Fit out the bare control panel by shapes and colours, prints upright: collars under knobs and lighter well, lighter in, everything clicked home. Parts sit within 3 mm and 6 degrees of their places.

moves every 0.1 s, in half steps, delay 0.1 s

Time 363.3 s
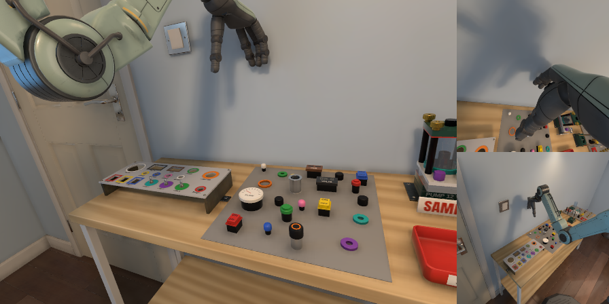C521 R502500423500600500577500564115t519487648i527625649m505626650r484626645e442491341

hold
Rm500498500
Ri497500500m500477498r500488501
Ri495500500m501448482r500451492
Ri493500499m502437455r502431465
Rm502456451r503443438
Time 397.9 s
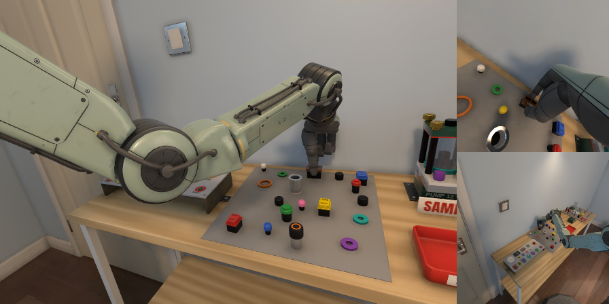C521 R547571407500600500542500591012t519533649i521575650m508553589r487548579e468525331

Rt502516496i503486496
Ri502486496m500500496r500500496
Rm500500496r500500497
Rm500500496r500500497
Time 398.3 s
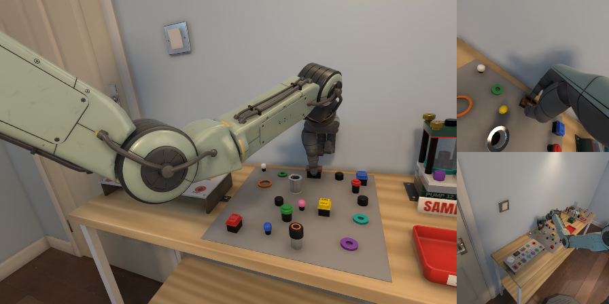C521 R547571407500600500542500591010t519535648i521574650m508553584r487548574e468525331

Rm500500496r500501497
hold
R500496500m500500497r500501497
R500478500m500500497
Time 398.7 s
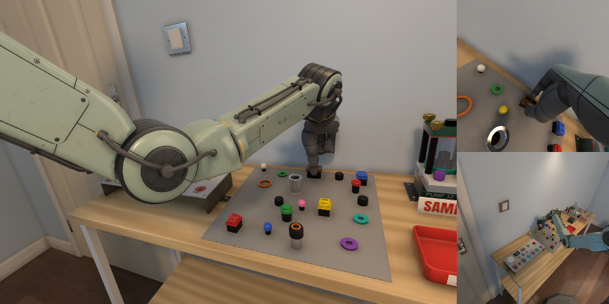C521 R547571407500600500542500591010t519535648i521574650m509553579r487549571e468525331

R499454502
R494428501m500501498r500502499
R484414502
R453426506
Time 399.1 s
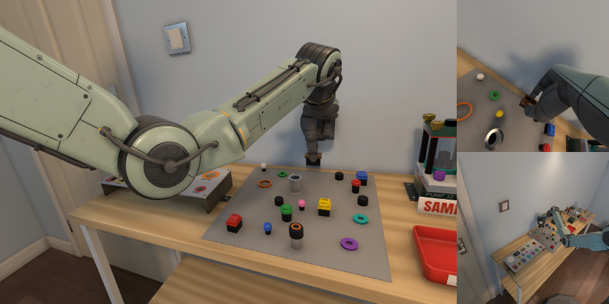C521 R546559407500600500542500591010t519535648i521574650m509554576r487551568e468524331

R420450510
R400476511
R394492512
R393502514
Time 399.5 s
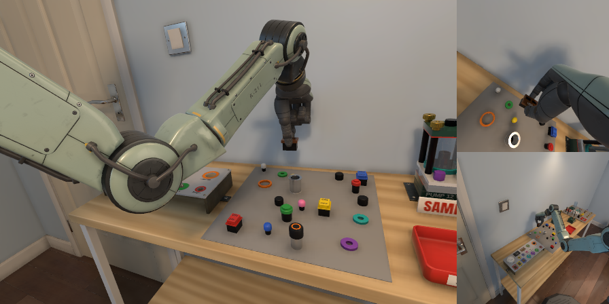C521 R529550409501600500542499591010t519535648i521574650m509554576r487551568e461529332

R393502514
R391502513
R391502513
R393502514
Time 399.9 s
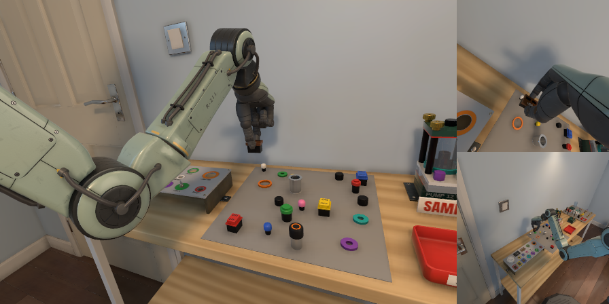C521 R505550412501600500542499591010t519535648i521574650m509554576r487551568e447537330

R393502514
R394502512
R394500512
R394500512
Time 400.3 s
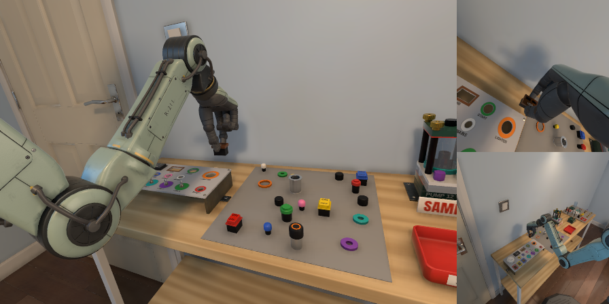C521 R482550415501600500542500591010t519535648i521574650m509554576r487551568e435542328

R396500514
R399502513
R403506513
R422520509
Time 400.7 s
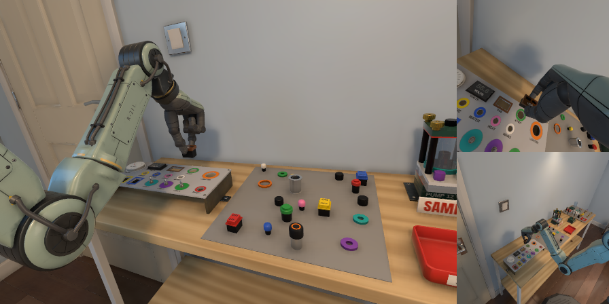C521 R459550418501600500542500591010t519535648i521574650m509554576r487551568e425545327

R448530507
R475534503
R492530502
R498518499
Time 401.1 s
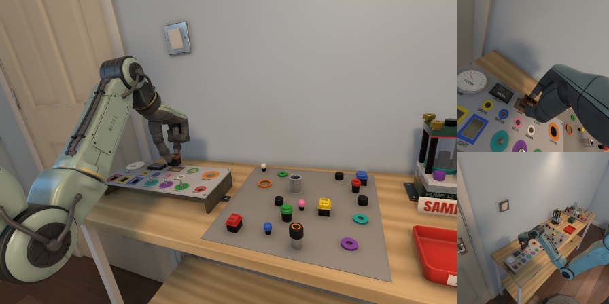C521 R449556420500600500542500591010t519535648i521574650m509554576r487551568e419547323

R500506500
hold
hold
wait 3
R500500500500504500500
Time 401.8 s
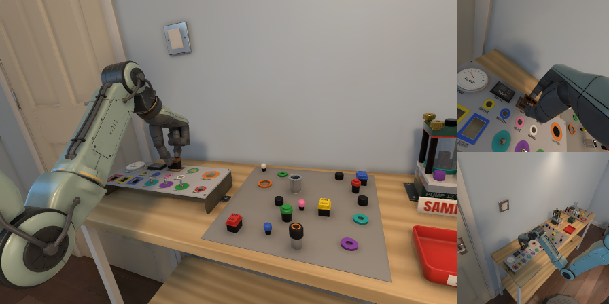C521 R449558420500600500542500591010t519535648i521574650m509554576r487551568e419547322

R501504503500506500500
R501506503
R500506500
R500506500
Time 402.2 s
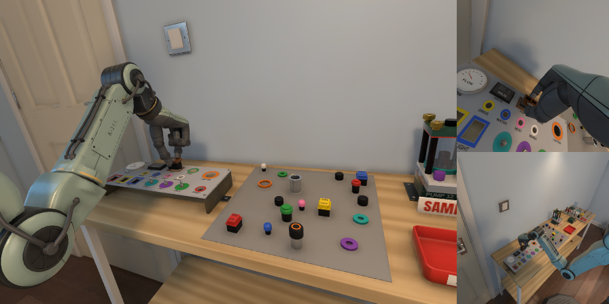C521 R449559420500600500544500590010t519535648i521574650m509554576r487551568e419547322

R500506500
R500504500
hold
hold
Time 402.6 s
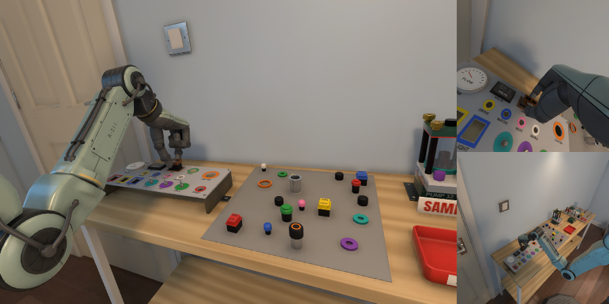C521 R449560420500600500544500590010t519535648i521574650m509554576r487551568e418548321

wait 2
R500506500
R500512500
R500514500499502502500
R500512500
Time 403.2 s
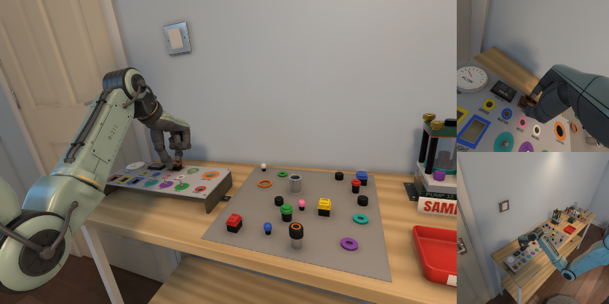C521 R449561420500600500545500590010t519535648i521574650m509554576r487551568e418548320

R500512500
hold
hold
R501506498t502511497i501490497r500500499
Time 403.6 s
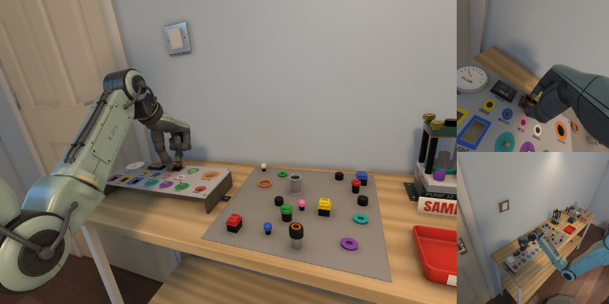C521 R449562420499600500545500589010t519535648i521574650m509554576r487551568e418548320

R501502498t501504499i501496499r500500499
R500502500t500499500i500501500r500500501
R498500499r500500501
R498498499t500499500
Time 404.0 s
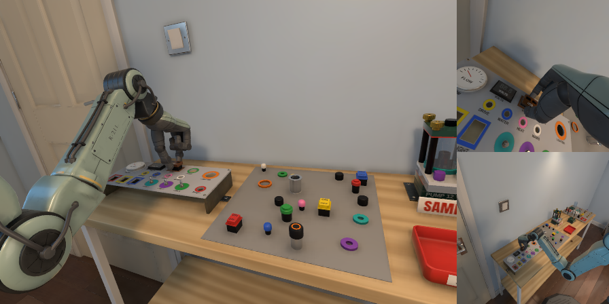C521 R449562420499600500545501589012t519533648i521576650m509554576r487551568e418548321

R500496500t500499500i500501500
R500488500t500497500i499503500
R499480497t500496500i499503500
R495480490t500498500i499504500m500500502r500499502
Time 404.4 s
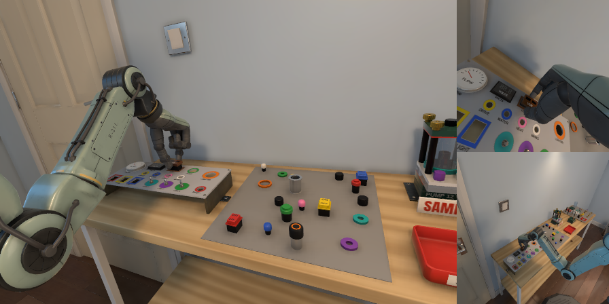C521 R449560420499600499545501589016t519531648i520578650m509554576r487551568e418548321

R490486479m500499507r500498506
R489496474501500498500t501501500r500499506
R487504475r500499507
R490516482t500501500m499500503r500499505
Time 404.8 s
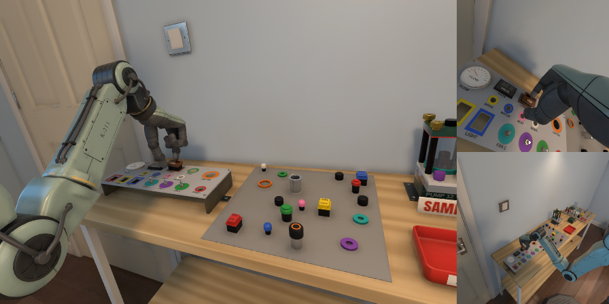C521 R447557416500600501545499589019t519530648i520584651m509553582r487550574e417548319

R496530488i501495499
R497538491i501492499m500500503
R497544493i502487498m500500503
R499544494i502485498
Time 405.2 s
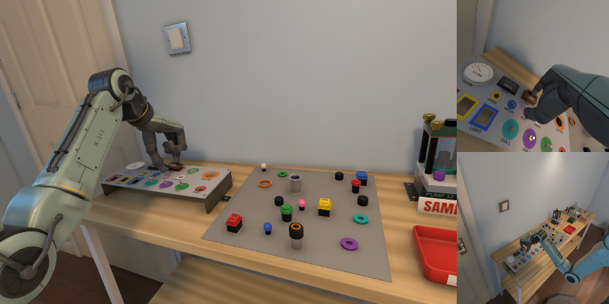C521 R446561414501600503545497589022t519531648i519591651m508553585r487549578e416549314

R498542492i502483498m500500502
R498542489i502482498
Ri502481497
Ri502480497
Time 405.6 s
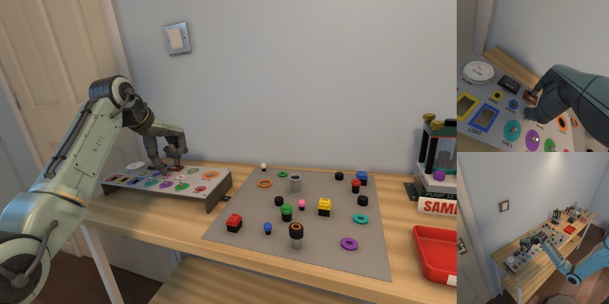C521 R446563415502600505545495589021t519531648i519589651m508553588r487549578e415550312

Ri502479496
Ri502478496
Ri503476496
Ri503475495
R499528487t500495500i503479496m500500501
R499512487t500492500i502483496r500500501
R504492483m500500501
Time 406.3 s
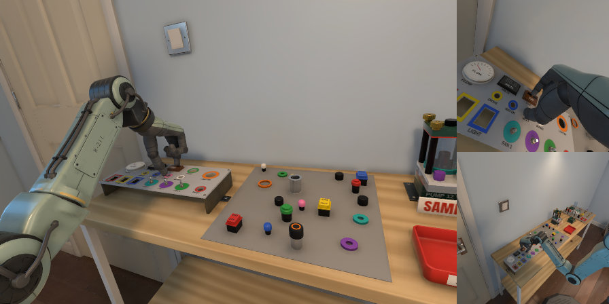C521 R446563415502600505544495589023t519528648i519588651m508553588r487549578e415550312

R523466472i502482496m500500501
R547448457
R566460450i499506501
R580484447497500501500i498515502
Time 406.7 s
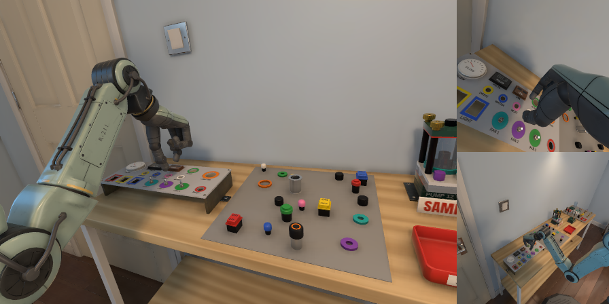C521 R453555408500600501545499589020t519523648i522572647m508553589r487549579e418549314

R585496446497498501500i498514502
R585500443i499508501
R586500441
R586500441
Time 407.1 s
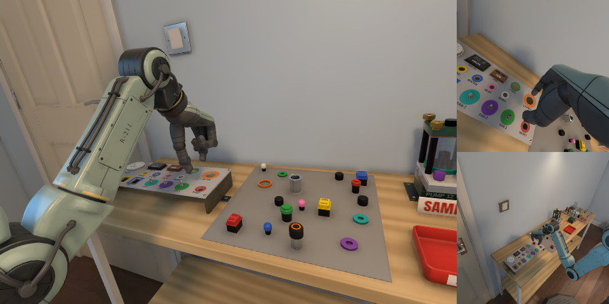C521 R471554396500600500544500590028t519523648i519588650m508553589r487549579e422549312

R584500445
R582502443498498499500
R583500442
R585500443
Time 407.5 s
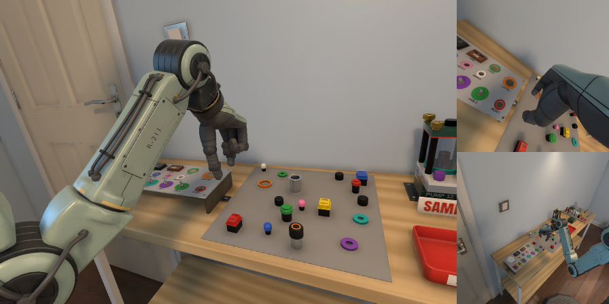C521 R490554383500600500543500590029t519523648i519589650m508553589r487549579e428549309

R585500443500500500500
R582504443
R578514446
R569524452
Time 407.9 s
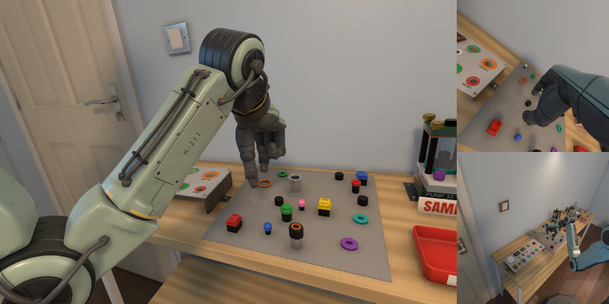C521 R508555370499600501543500590029t519523648i519589650m508553589r487549579e437547308

R551536466499500497500
R530544479
R514542490
R504532498
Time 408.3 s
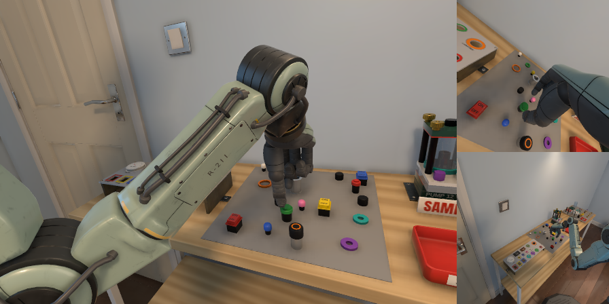C521 R518563363499600500542500591029t519523648i519589650m508553589r487549579e440547305

R500516500
hold
hold
hold
hold
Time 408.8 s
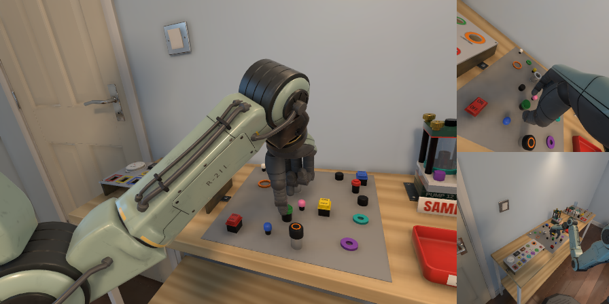C521 R518566363500600500543500590029t519523648i519589650m508553589r487549579e439547304

R499512502t500504500i500497500
R499524502t500506500i500495500
R499526502
R500520500t500504500i500495500
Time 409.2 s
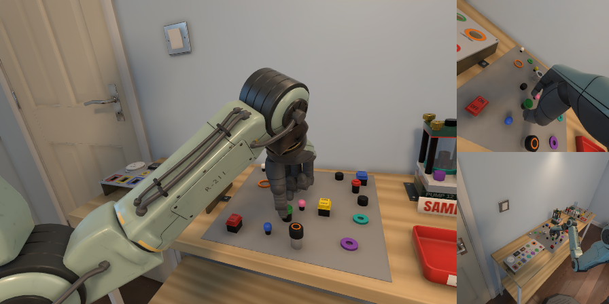C521 R518569363500600500543500590023t519527648i520586650m508553589r487549579e438547304

R500512500t500503500i500496500
Rt500503500i501495500
Rt500503500i501495500
Rt500504500i501495500
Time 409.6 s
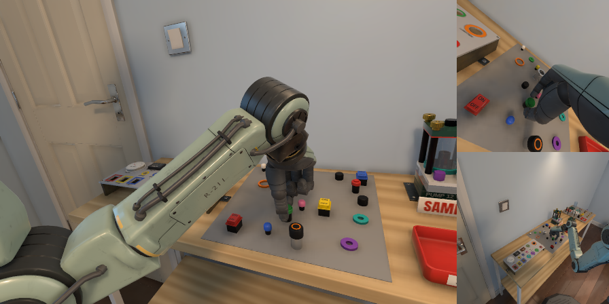C521 R518572363500600500543500590016t519531649i520580650m508553589r487549579e437548304

Rt500504500i500496500
Rt500504500i500496500
Rt500499500i500499500
Rt500504499i500495499m500500499r500500499
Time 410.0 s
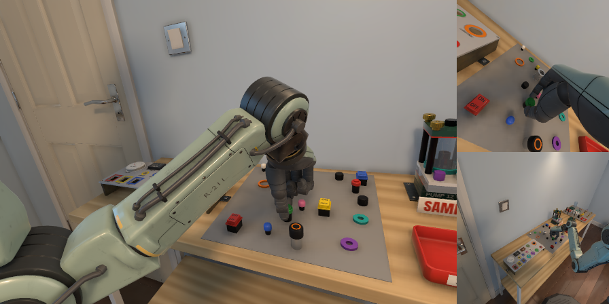C521 R518571363500600500543500590011t520534649i521576650m508553589r487549579e437548304

Rt500509497i501491497m500500496r500500496
Rt501513497i502488497
Ri502489497m500500496r500500496
Rt501512497i502489497m500500496r500500497
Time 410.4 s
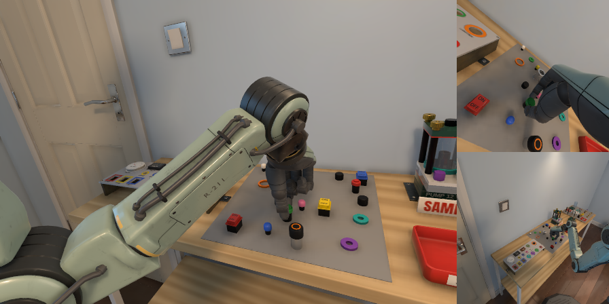C521 R518571363500600500543500590009t520535648i521575650m508553586r487549576e436548304

R500496500i502488496m500500496r500500497
R500478500m500500496r500501497
R499458502m500500496r500501497
R492434509
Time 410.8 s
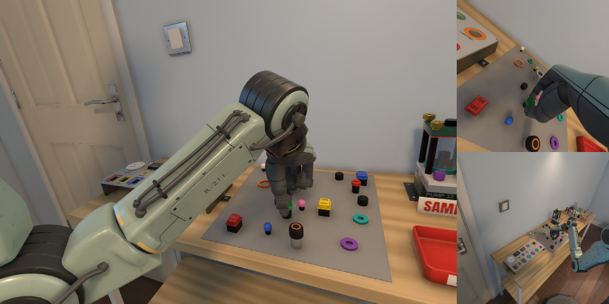C521 R518568363500600500543500590009t520535648i521575650m508553580r487549571e437548304

R481420519m500500497r500501497
R458428535
R439448554m500501498r500501498
R429470566
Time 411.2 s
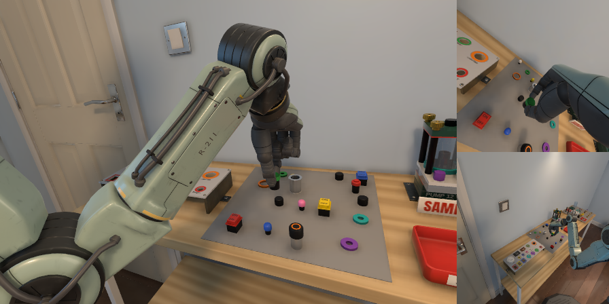C521 R512553369501600500543499590009t520535648i521575650m508553577r487551568e441546308

R425486568
R422496569
R424500570
R424500570
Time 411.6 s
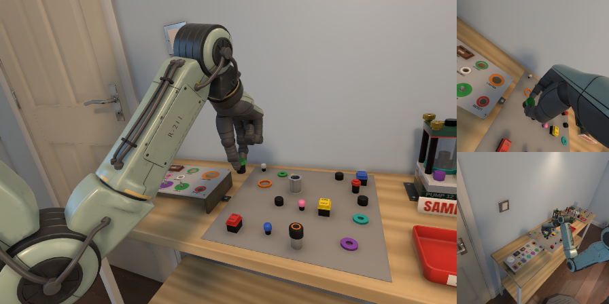C521 R495550384501600500543500590010t520535648i521575650m508554576r487551568e435547312

R422500569
R422500569
R425500568
R427502565
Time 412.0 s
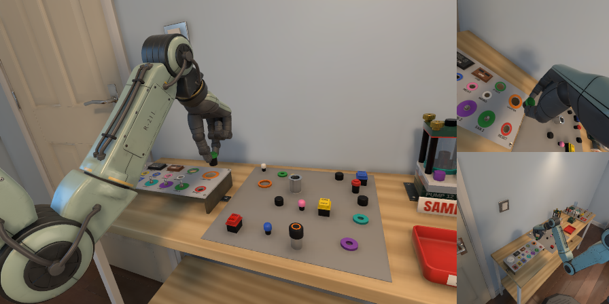C521 R478550400501600500543500590010t520535648i521575650m508554576r487551568e429547317

R432506561
R447518549
R462530533
R480534516
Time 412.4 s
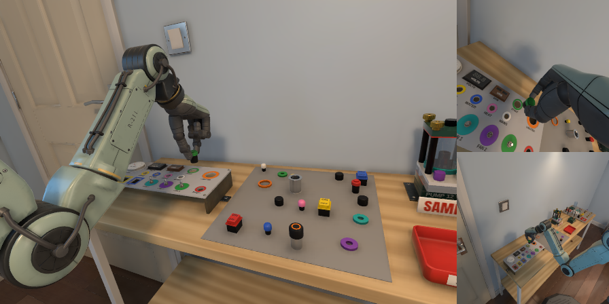C521 R465553412500600500543500590010t520535648i521575650m508554576r487551568e425547322

R495530504
R501516498
hold
R500500500
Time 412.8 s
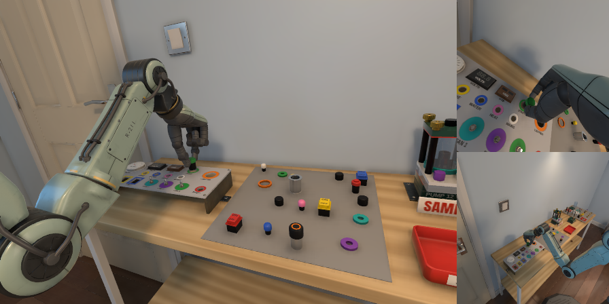C521 R463558413500600500543500590010t520535648i521575650m508554576r487551568e423548319

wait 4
R500502500
R499504502498500499500
R499506502
R500508500
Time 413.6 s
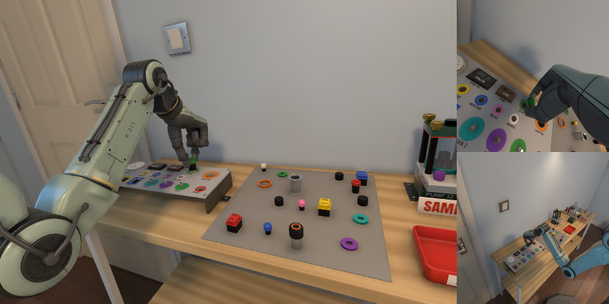C521 R463559413501600500543500590010t520535648i521575650m508554576r487551568e423548319

R500510500
R500510500
R500508500
R500508500
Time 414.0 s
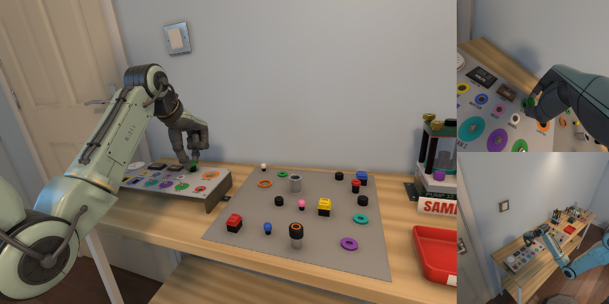C521 R463561414501600499543500590010t520535648i521575650m508554576r487551568e422548319

R500510500
R500510500t502512497i501489497r500501500
R500506500
hold
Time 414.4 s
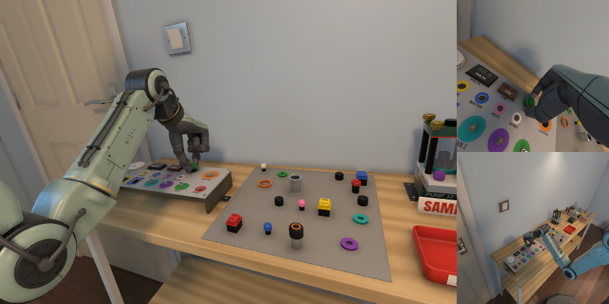C521 R463563414501600499543500590010t520535648i521575650m508554576r487552568e422548318

hold
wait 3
Rt501506499i501494499
R500498500t499500500i500499500
Rt500499500i500501500
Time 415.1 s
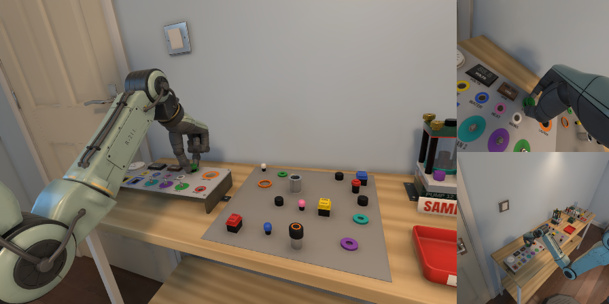C521 R463563414501600500543500590010t520535648i521575650m508554576r487552568e422548317

hold
Rt500499500i500501500
R500496500
R499484497t500497500i499503500
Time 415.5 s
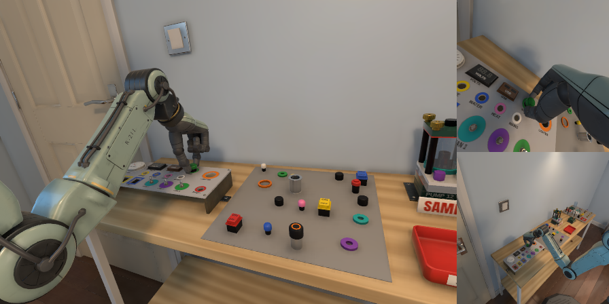C521 R463563414501600500543500590013t520534648i521577650m508554576r487552568e422548318

R499474494
R494476487i500503500m500499503r500499503
R489486476m500497505r500499506
R488500471501500503500i500501500m500499508r500499506
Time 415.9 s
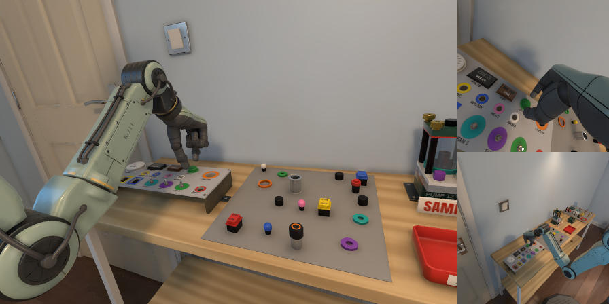C521 R463558412501600500543500590017t520531648i520580650m508554577r487552568e422548318

R489510474r500499506
R494522484m500500504r500498505
R497532493m499500503r500498505
R498532499
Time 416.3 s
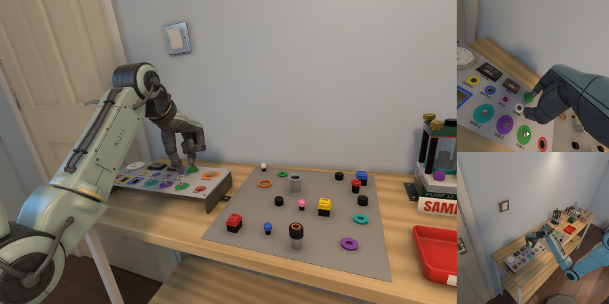C521 R460560407500600500543500590017t520531648i520581650m509552585r487550577e420550313

R499540497i500502500m500500503
R499540497
Ri499503501m500501502
hold
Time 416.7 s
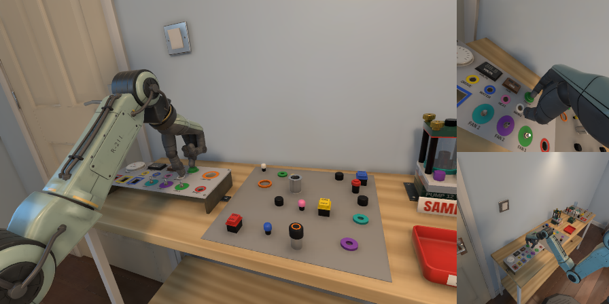C521 R460561407501600504543496590016t520531648i521580649m508552588r487548580e419550311

Ri499504502
R498534496t500496500i499509502m500500501
R499516494t499493500i498514502
R504494491t499490500i498519502
R520472473t500493500i498519501
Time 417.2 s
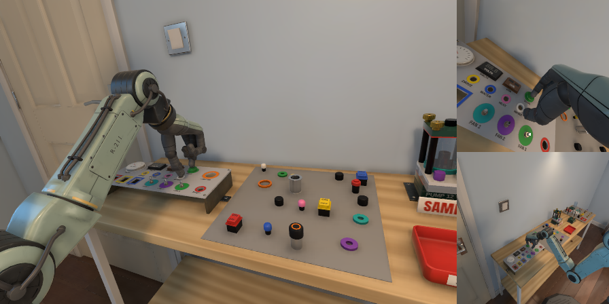C521 R460561407501600503543497590021t520527648i520582649m508552589r487548580e419550311

R535456449i499509500
R547466428497502501500i501497499
R554484416498504499500i501493500
R558498414498504499500i501494500
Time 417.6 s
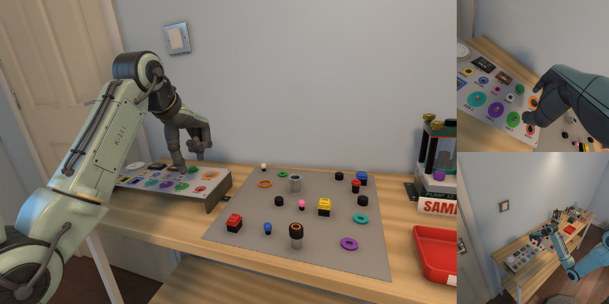C521 R467554396500600501543500590036t519520648i519598650m508552590r487548580e421550310

R558502414497504501500
R557502413499504502500
R555504414500504500500
R552518419498504499500
